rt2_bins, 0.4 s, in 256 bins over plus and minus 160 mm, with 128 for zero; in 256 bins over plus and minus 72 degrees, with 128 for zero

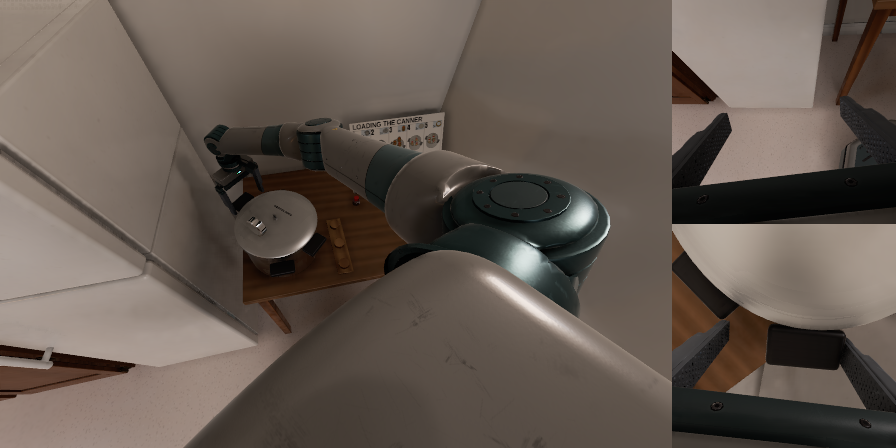R 758 -229 920, 0 0 -100, -17 99 0, 125. L 315 375 920, 61 -27 -75, -40 -92 0, 128. Base. Head -44 56. Camera 106 -49 1633, 40 -39 -83, -70 -71 0

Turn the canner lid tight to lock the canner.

0 123 91 128 128 128 101 7 128 128 128 128 128 128 0 128 128 128 128 128
